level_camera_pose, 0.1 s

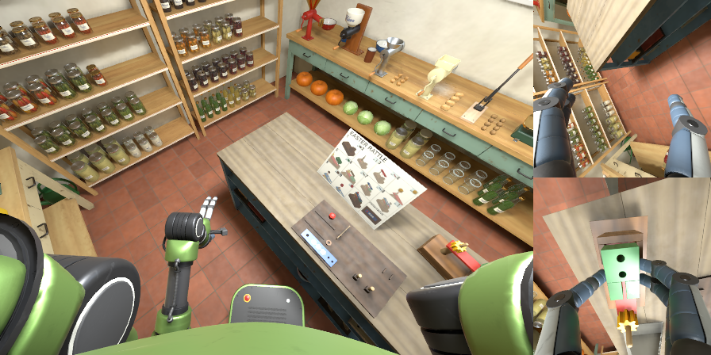R 848 834 102, -2 100 -2, -85 -3 -52, 38, tips 0 -27 145, 12 28 147, -12 28 146. L -204 717 281, 4 72 69, -4 70 -72, 126, tips 0 75 145, 12 -74 147, -12 -74 147. Base. Camera 988, 0 84 54, 100 0 0
R712708276498600498415497448038t500500500i500500500m500500500 L449679320504572569496570428126t500500500i500500500m500500500 B500500500

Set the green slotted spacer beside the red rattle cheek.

R712709276498600498415497448024t500516495i500485496m500486496
